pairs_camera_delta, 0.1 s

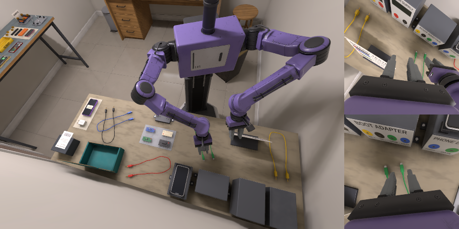R 184 217 924, 16 77 61, -98 17 3, 32. L 325 111 802, 16 78 61, -98 18 3, 32. Base. Camera 1851, -10 -44 -89

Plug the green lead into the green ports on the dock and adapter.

R: position x=+4 y=+21 z=+24 rotation rx=+0.0 ry=-0.2 rz=-0.4 | L: position x=+0 y=+0 z=+0 | base forward=+0 left=+0 turn_left=+0.0
